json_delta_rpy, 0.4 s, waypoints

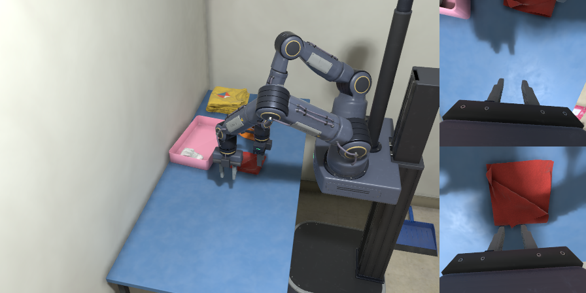R 406 -12 49, 0 0 -100, -6 -100 0, 35. L 500 198 121, 0 0 -100, -100 -1 0, 38. Base. Camera 178 1335 1159, 24 -76 -60, -96 -27 -3

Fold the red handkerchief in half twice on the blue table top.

{"right": {"position": {"x": -2.1, "y": 2.0, "z": -29.5}, "rotation": {"roll": 0.0, "pitch": 0.1, "yaw": -0.5}}, "left": {"position": {"x": -0.1, "y": -0.3, "z": 0.1}}, "base": {"forward": 0.0, "left": -0.2, "turn_left": 0.0}}
